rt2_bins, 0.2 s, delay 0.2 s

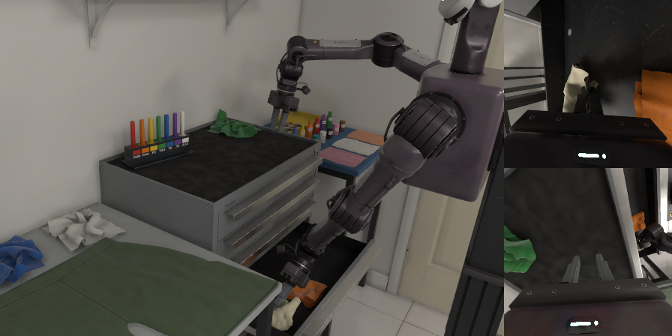R 646 -198 1051, 8 15 -99, -94 35 -3, 30. L 411 119 607, 15 67 -73, -3 -73 -68, 4. Base. Camera -101 1172 1545, 48 -79 -39, -84 -54 7

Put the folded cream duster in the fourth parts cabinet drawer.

0 128 128 128 128 128 128 185 128 128 128 128 128 128 180 128 128 128
